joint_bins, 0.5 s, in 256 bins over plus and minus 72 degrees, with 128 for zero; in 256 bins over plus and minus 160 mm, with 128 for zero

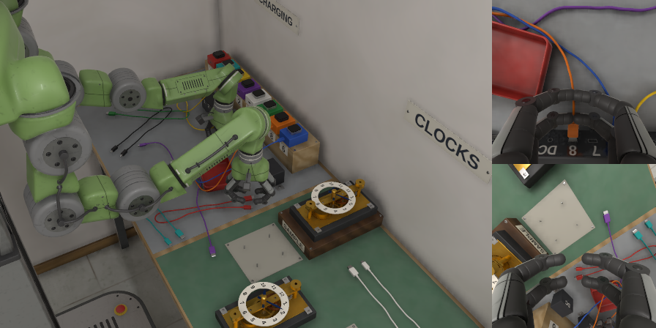R joints 0 -14 75 51 122 145 -23, 503 -198 946, 0 1 -100, -82 57 1, 21, tips 18 -18 131, 18 18 131, -18 18 130, -18 -18 130. L joints -4 30 27 30 140 119 54, 586 159 824, -17 0 -99, 0 100 0, 0, tips 18 4 131, 18 -4 131, -18 -7 129, -18 7 129. Torso joints 747. Base. Camera 16 -1043 1966, 36 64 -68, 87 -49 -1

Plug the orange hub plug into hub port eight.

128 128 128 128 128 128 128 42 128 128 128 128 128 128 128 128 128 128 128 128 128 134 123 125 130 124 130 0 128 128 128 128 128 128 128 128 128 128 128 128 128 128 128 128
